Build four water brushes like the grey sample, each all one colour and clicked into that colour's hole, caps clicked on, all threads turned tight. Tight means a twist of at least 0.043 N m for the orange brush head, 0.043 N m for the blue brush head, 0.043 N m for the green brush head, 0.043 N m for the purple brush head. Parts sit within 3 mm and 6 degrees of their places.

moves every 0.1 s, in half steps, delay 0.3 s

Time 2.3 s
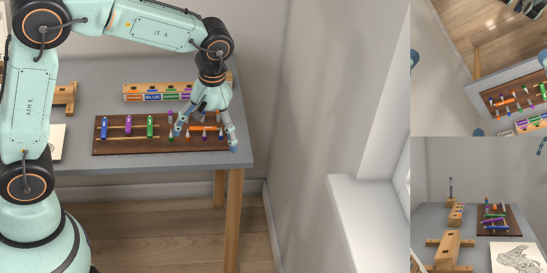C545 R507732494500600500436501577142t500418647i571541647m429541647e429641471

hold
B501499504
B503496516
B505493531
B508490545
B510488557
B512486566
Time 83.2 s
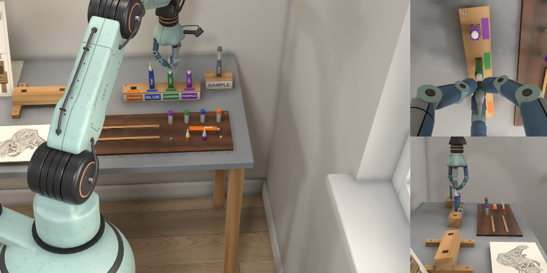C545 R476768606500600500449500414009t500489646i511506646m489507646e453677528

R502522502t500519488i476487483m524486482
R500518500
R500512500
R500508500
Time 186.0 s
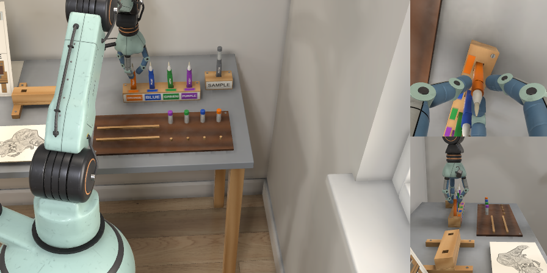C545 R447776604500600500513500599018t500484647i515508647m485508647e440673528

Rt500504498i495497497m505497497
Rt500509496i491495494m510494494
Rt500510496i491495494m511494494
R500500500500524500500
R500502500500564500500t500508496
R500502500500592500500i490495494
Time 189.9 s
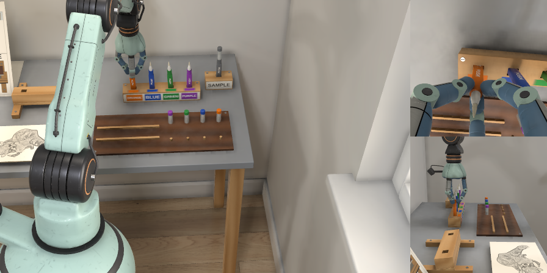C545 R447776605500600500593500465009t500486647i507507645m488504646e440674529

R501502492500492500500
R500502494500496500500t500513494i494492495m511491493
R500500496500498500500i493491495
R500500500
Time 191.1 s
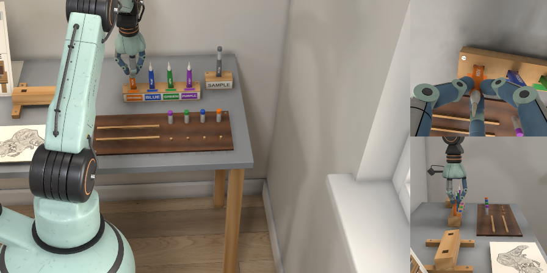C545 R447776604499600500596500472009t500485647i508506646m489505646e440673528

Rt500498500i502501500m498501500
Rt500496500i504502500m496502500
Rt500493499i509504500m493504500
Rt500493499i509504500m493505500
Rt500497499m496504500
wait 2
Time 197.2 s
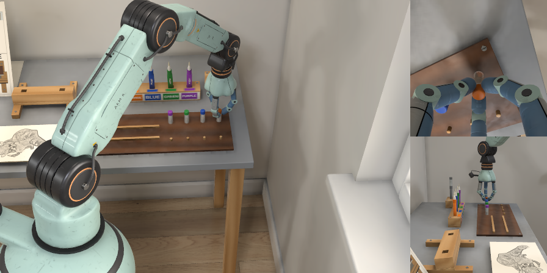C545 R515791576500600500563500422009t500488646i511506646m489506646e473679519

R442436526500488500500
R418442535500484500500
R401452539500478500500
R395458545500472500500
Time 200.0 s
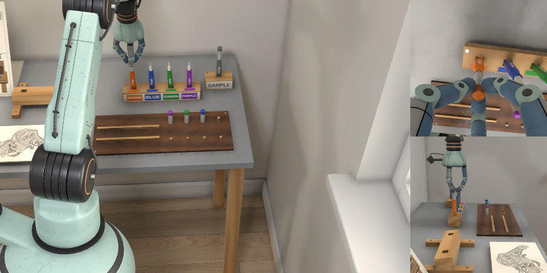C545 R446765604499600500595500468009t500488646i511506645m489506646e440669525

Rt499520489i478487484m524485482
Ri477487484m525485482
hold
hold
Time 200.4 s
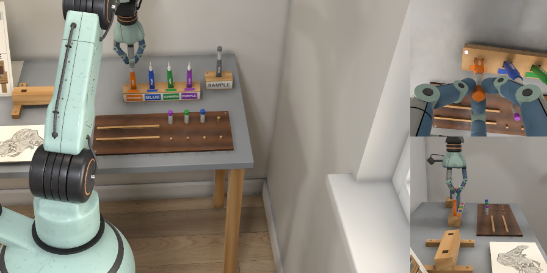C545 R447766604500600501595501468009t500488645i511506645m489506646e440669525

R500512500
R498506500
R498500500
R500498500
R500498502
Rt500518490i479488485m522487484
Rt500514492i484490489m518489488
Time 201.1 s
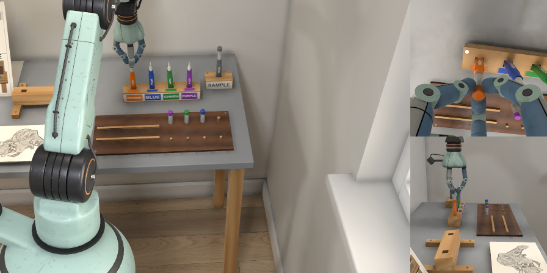C545 R446766604499600500595501468009t500488646i511506645m490506646e440669525

hold
Rt500511495i487493493m514492492
Rt500504499i495497498m505497498
R500500500t500499500i501500500m499500500
Rt500497500i502501500m497501500
Rt500495499i504502499m496502499
Rt500493500i506504500m493504500
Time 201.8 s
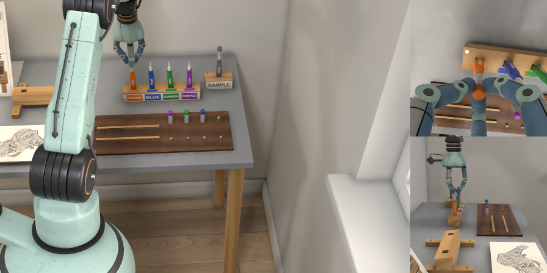C545 R446765604499600500595500468011t500487647i512507646m489507647e440669525

hold
Ri503502501m496502501
hold
R500498500
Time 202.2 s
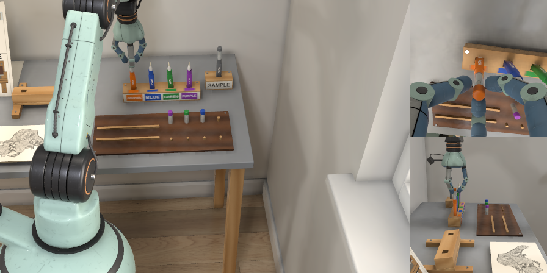C545 R446766604499600500595500468022t500481646i516509646m484509646e440669525

R502494500
R508476497
R519460489500502500500
R548458475500508500500
R577468459500512500500
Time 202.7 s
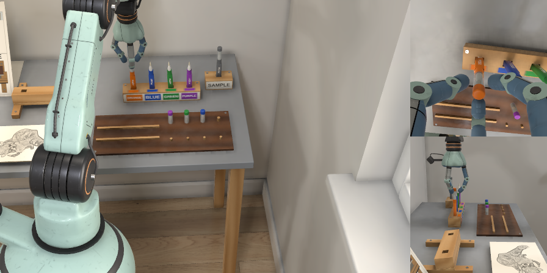C545 R446765604500600500595500468027t500479646i518511646m481511647e440669525

R598484448500516500500
R608494443500520500500
R614500441498524500500
R614500439498526498500
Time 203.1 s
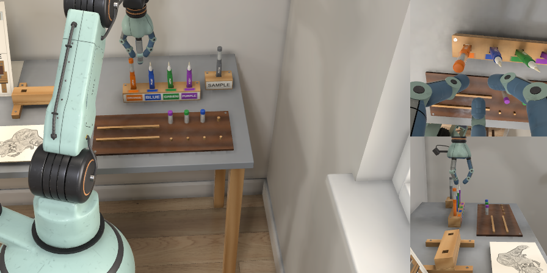C545 R456757599500600500593501463027t500479646i518511646m481511647e443664519

R612502441500526498500
R608508443500524500500
R596540450498524500500
R575572461498524498500
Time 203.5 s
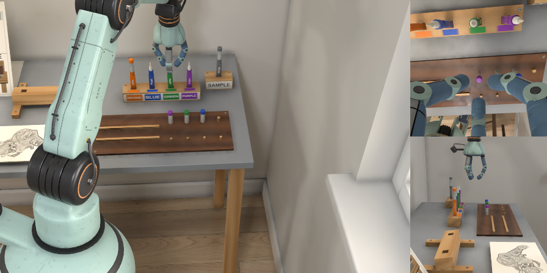C545 R481757586499600500585501448027t500479646i518511646m481511647e452660512

R542594477498520498500
R513596491500514498500
R502582498500510498500
R500558500
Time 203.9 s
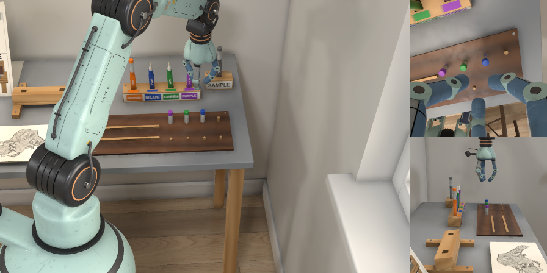C545 R502765576499600500574501433027t500479646i518511646m481511647e461663511

R498530500
hold
R500500500
R500500500
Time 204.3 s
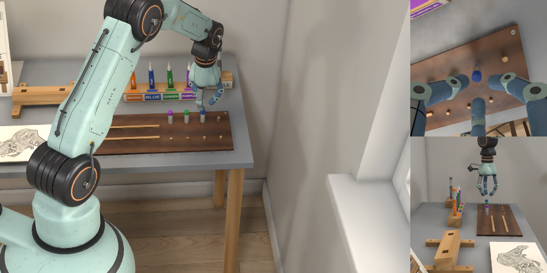C545 R504782575500600500569500427027t500479646i518511646m481511647e465670516

R500502500
R498516500
R498530500500502500500
R498534500
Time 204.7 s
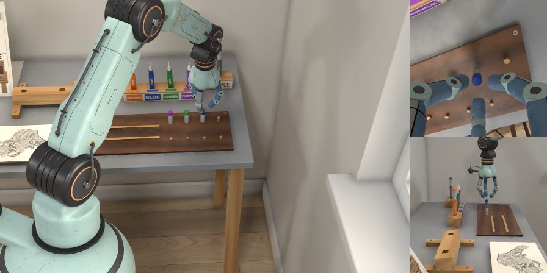C545 R503783575500600500569500427027t500479646i518511646m481511647e466670516

R498530500
R498516500
R500506500
hold
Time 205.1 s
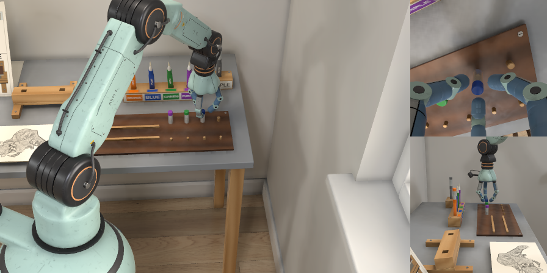C545 R503789575500600500568500427027t500479646i518511646m481511647e466672518

hold
Rt500505500i496498500m505497500
hold
Rt500505500i496497500m505497500
Rt500505500i496497500m505497500
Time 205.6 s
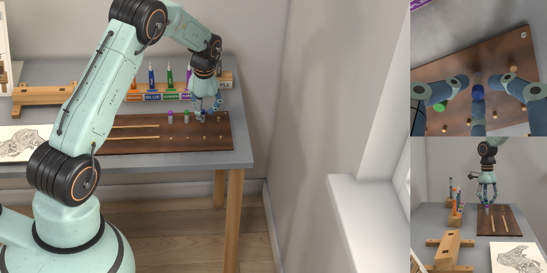C545 R503791575500600500568500427027t500479646i518511646m481511647e467674519

Rt500505500i496497500m505497500
Rt500505500i496498500m505497499
Rt500499500i495497500m501499499
R500500500t500508496i490495495m511493494
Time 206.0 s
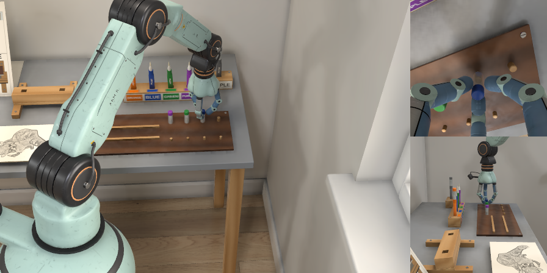C545 R503791575500600500568500427016t500485647i514508647m486508647e467674519

Rt500516491i481489487m521488486
Rt500517491m522488486
Rm520489487
Rt500515492
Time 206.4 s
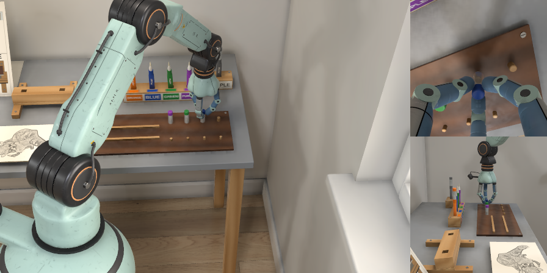C545 R503791575500600500568500427012t500486647i511506647m488507647e467673518

hold
hold
R498480502
R492458505500498500500
R479442517500496500500
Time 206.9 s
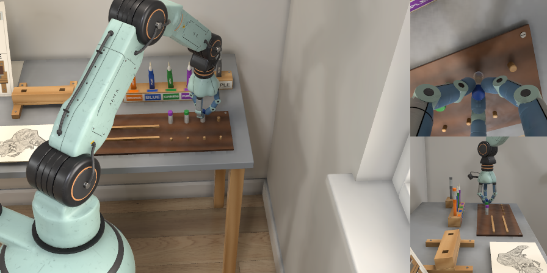C545 R503791575500600500568500427009t500487646i511506646m489506647e467673518

R464436530500492500500
R443436542500486500500
R428440551500480500500
R422444559500476502500
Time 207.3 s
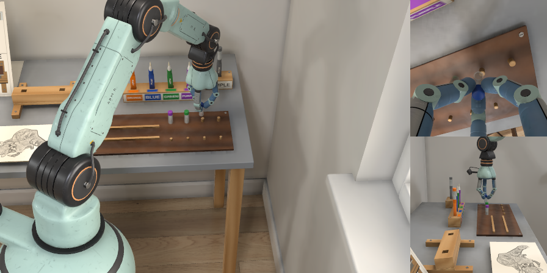C545 R501783576500600500569500428009t500487646i511506646m489506647e464670517

R422446561500476502500
R422448559500476500500t500517491i480489486m522487485
R422450557500476500500t500519489i478487484m524486483
R428454553500480502500t500517491i481489486m522487485
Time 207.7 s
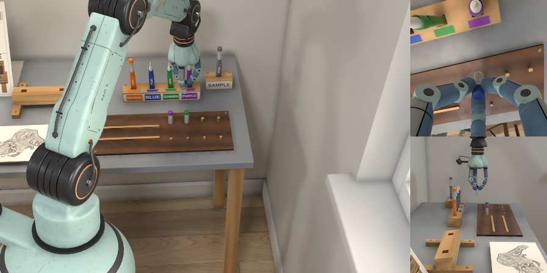C545 R486769587500600500579500438009t500487646i511506646m489506647e456666517

R439462546500484502500t500515492i482490488m520488487
R451474537500488500500t500517491i481489486m522487485
R464486528500492500500t500515492i482490488m520488487
R481494513i483490488m519488487
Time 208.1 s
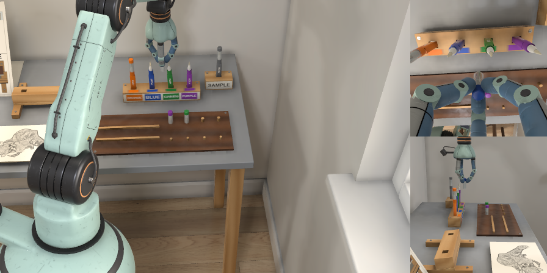C545 R470758599500600500588500452009t500488646i510506646m489506647e449667520

Ri483490489
R500500500
hold
R500504502
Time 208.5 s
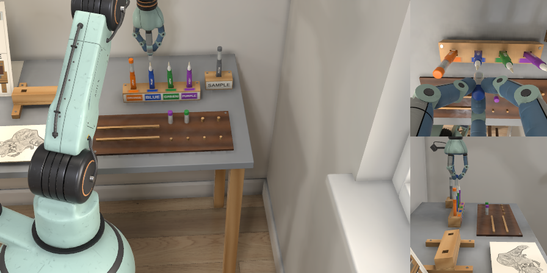C545 R462754605500600500591500458009t500487646i511506646m489506647e445669523

R500520502
R500536504
R500540502
R500538500
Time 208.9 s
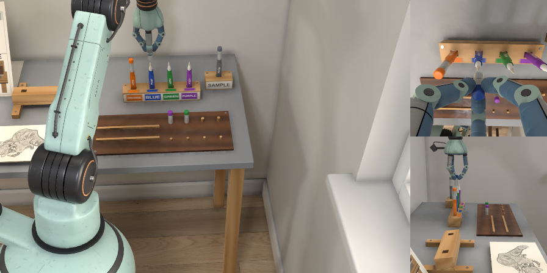C545 R461755605500600500591500458009t500487646i511506646m489506647e445669523

R500530498
R502522498
R502518498
R500516500
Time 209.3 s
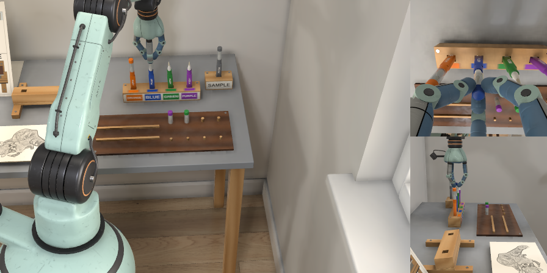C545 R461764606500600500591500458009t500487646i511506646m489506647e446671526

R500520500t500517491i481489487m521487486
R500522500t500519489i478487484m523486483
R500522500t500520488i476486482m525485481
Rm526485481
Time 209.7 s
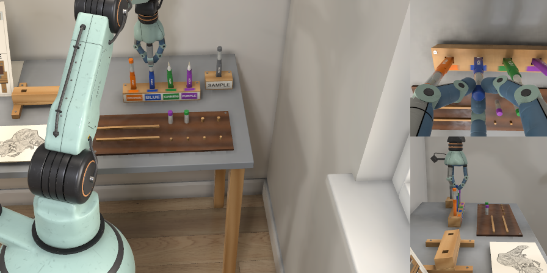C545 R462766605500600501591500458009t500488646i511506646m489506646e446672526

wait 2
R500512500
R498506502
R498500502
R500498502
R500498500
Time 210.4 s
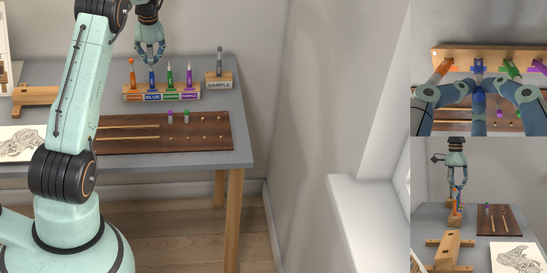C545 R462766605500600501591500458008t500488646i511506645m490506646e446672526

Rt500517490i478487485m523487484
Rt500514493i482490489m519489488
hold
Rt500511495i486492492m515491491
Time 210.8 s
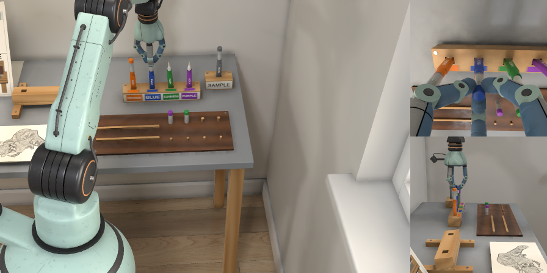C545 R461766606500600500591500458009t500488646i511506646m489506646e446672526

Rt500504498i495497497m505497497
Rt500499500i501500500m499501500
Rt500497500i502502500m498502500
Rt500496500i504502500m496502500
Rt500493500i506504500m493504500
hold
Rm496502500
hold
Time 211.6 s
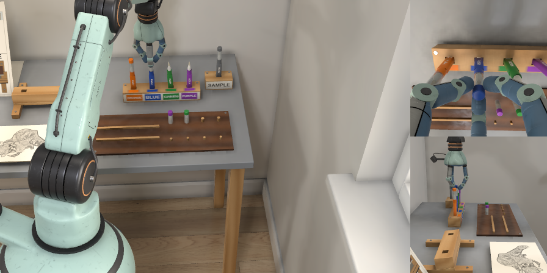C545 R461766606500600500591500458015t500484646i513508646m487508647e446672526

hold
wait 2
R500494500
R504478496
R513462489500502500500
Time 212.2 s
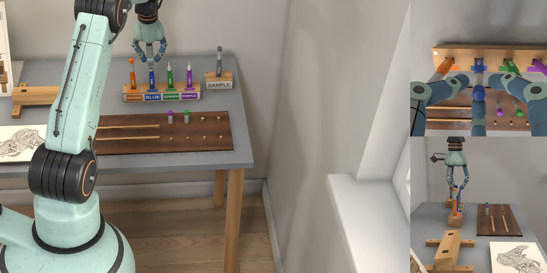C545 R461766606500600500591500458027t500479647i519511646m481511647e446672526

R530458466500506500500
R550468445500508500500
R567480428500512500500
R578494417500516500500
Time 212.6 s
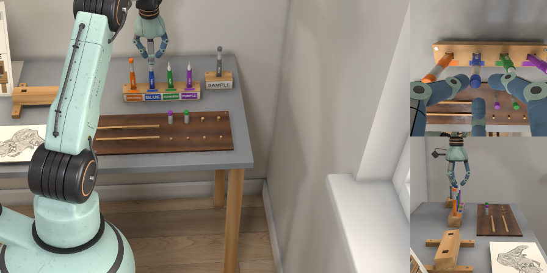C545 R463760604500600500590500457027t500479647i519511646m481511647e446670524

R580504415498518500500
R576514417498520500500
R561546432498518500500
R543578451498516500500
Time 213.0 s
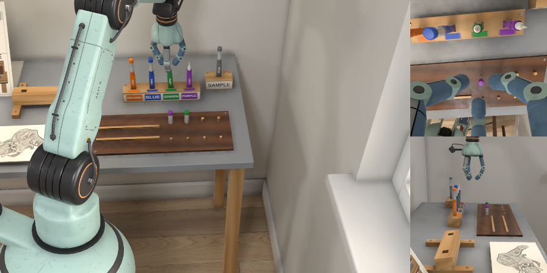C545 R479757587500600501585501448027t500479647i519511646m481511647e450661514

R522592475498514500500
R507586492500512498500
R500572498500508498500
R500552500
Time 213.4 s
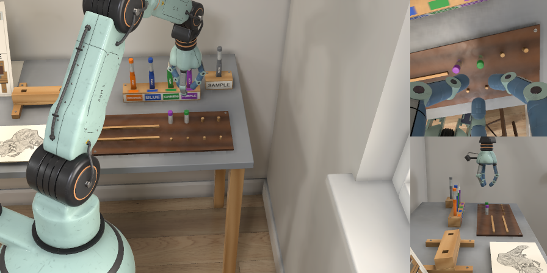C545 R491769574499600500578501437027t500479647i519511646m481511647e456660510

R500526500500502500500
R500508500
hold
hold
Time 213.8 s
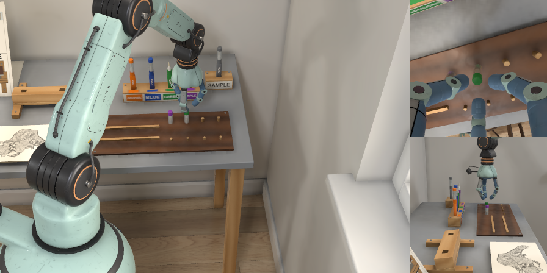C545 R491783574500600500575500434027t500479647i519511646m481511647e459666515

R498516498
R496532498
R496536498
R498528500
R500516500
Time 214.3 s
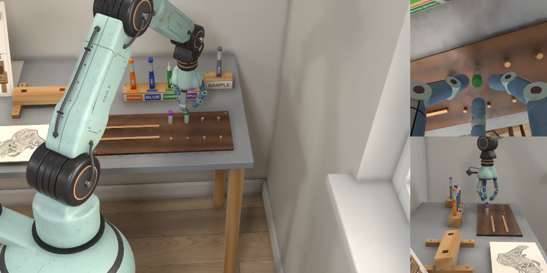C545 R491785574500600500574500433027t500479647i519511646m481511647e460667516

R500506500
hold
hold
Rt500505500i496498500m504498500
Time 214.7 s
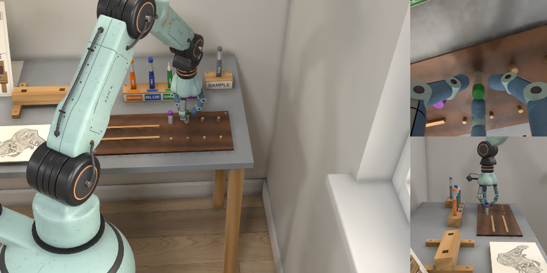C545 R490791574500600500574500433027t500479647i519511646m481511647e461670518

hold
Rt500505500i496498500m504497500
Rt500505500i496497500m505497500
Rt500505500i496497500
Rt500505500i496497500m505497500
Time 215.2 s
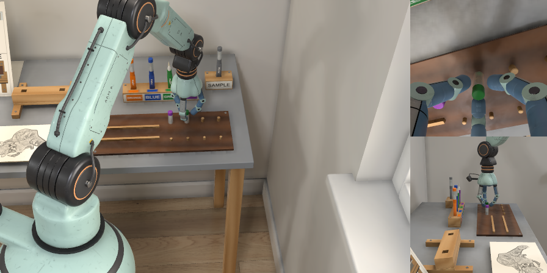C545 R490791574500600500574500433022t500482647i517510647m483510647e461670518

Ri495497500m505497500
Rt500505497i494497496m507496496
Rt500512493i484491490m516491489
Rt500520488i476486482m525486481
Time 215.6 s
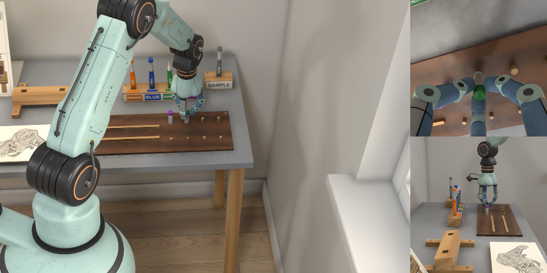C545 R490791574500600500574500433013t500487647i513507647m487507647e461670518

Rt500520488i475486481m525486481
hold
hold
R500480502
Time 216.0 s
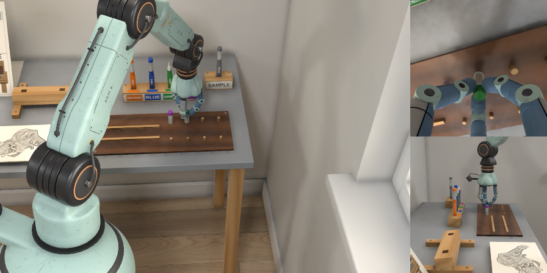C545 R490791574500600500574500433009t500488646i512506646m489506646e461670518

R497458508
R491440519500498500500
R484432535500494500500
R476428555500490500500
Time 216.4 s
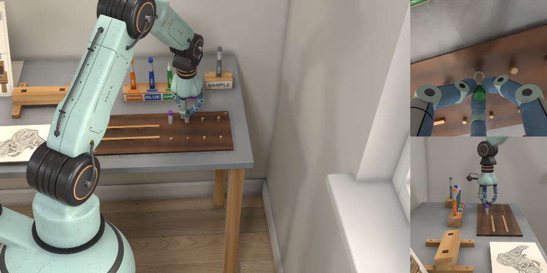C545 R490789574500600500574500433009t500489646i511506646m489506646e461669517

R471426570500486500500
R469428580500484500500
R469432580500484500500
R471442572500486502500
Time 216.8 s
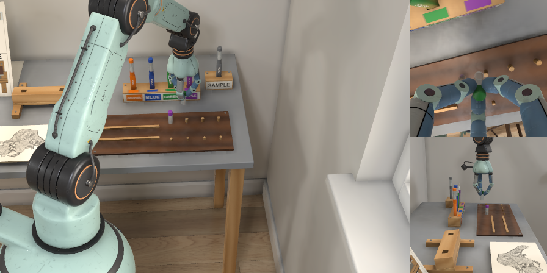C545 R487775581500600500577500436009t500489646i511506646m489506646e457665516

R474450562500488502500
R479464551500492500500
R485478539
R491492521502498500500
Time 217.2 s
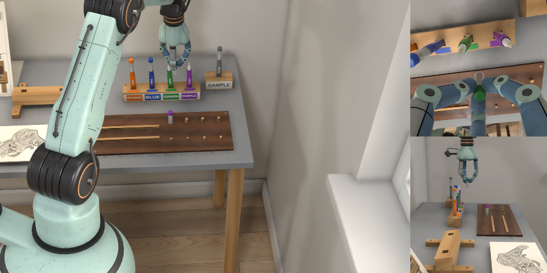C545 R480760598500600500584500445009t500489646i511506646m489506646e453669521

R498498506
hold
hold
R498520500
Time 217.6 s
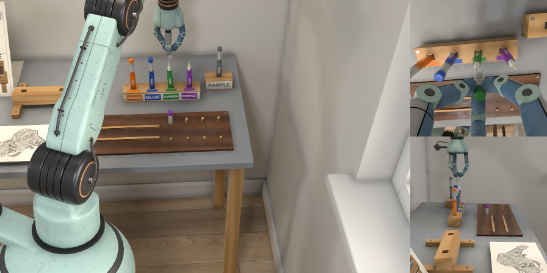C545 R476754606500600500586500449009t500489646i511506646m489506646e452673525

R496538500
R498544500
R500540500
R502530502
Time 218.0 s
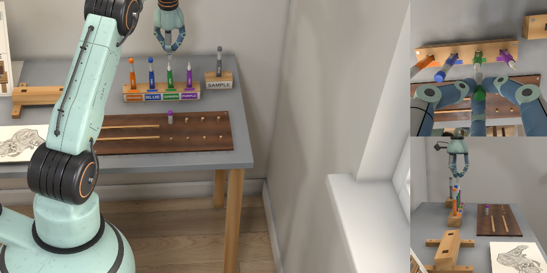C545 R476756606500600500586500449009t500489646i511506646m489506646e452673525

R502522502
R502518500
R500516500
R500520500
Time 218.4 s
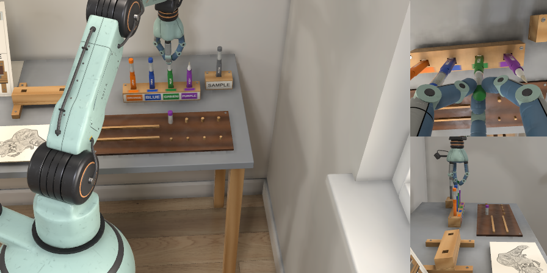C545 R476764606500600500586500449009t500489646i511506646m489506646e452676527

R500522500
R500520500
hold
hold
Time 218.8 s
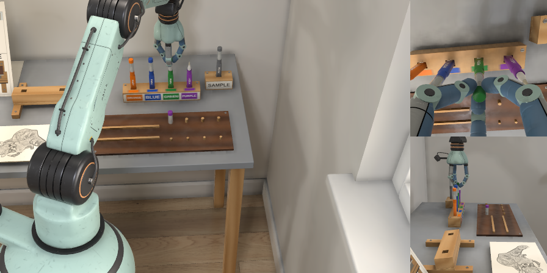C545 R476766607500600501586500449008t500489646i511506645m489506645e453677528

R498512500
R498506502
R498502502
R500498500
R500498500
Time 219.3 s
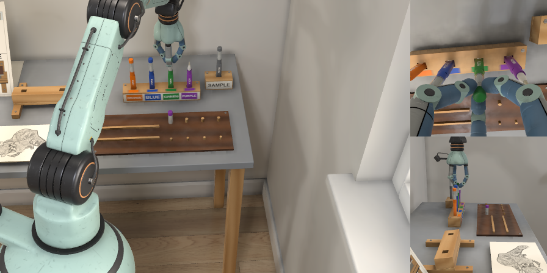C545 R476766607500600501586500449008t500489645i511506645m489506645e453677528

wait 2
Rt500510495i487493493m513492493
Rt500500499i499500500m501500500
Rt500498500i502501500m498501500
Rt500496500i503502500m497502500
Rt500493500i505503500m494503500
Rt500492500i506504500m494504500
